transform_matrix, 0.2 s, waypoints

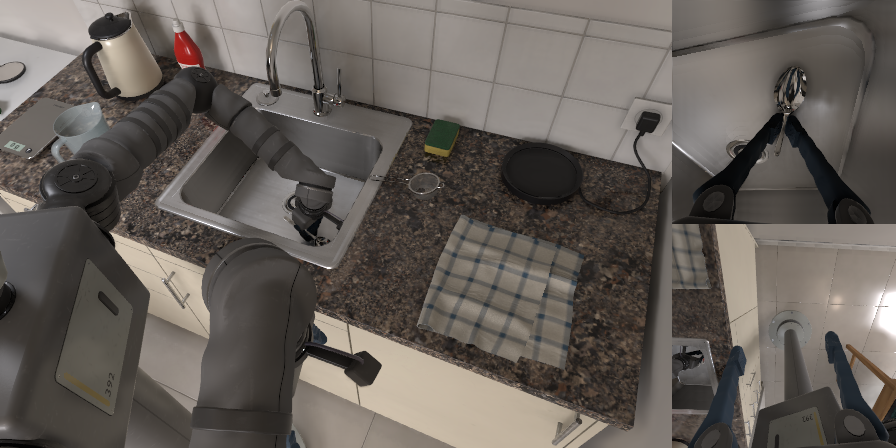R 400 -115 1210, 0 0 -100, -29 -96 0, 124. L 376 453 757, -17 19 -97, -74 -67 0, 5. Camera 481 -324 1824, -2 60 -80, 99 -8 -8
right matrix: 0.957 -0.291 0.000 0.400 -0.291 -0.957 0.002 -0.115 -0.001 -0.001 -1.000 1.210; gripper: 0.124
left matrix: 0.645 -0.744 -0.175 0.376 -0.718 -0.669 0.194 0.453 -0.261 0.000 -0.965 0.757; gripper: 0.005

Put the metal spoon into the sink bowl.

right matrix: 0.957 -0.291 0.000 0.400 -0.291 -0.957 0.002 -0.115 -0.001 -0.002 -1.000 1.210
left gripper: 0.043
